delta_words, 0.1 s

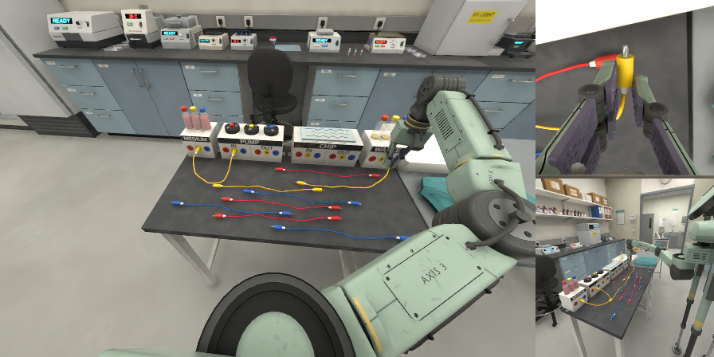R 433 427 472, 0 100 0, 95 0 -30, 12. Base. Head 5 47. Camera 509, 0 73 68, 100 0 0

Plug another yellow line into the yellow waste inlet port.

R right 2 down 11 away 7 ccw 9 close 12
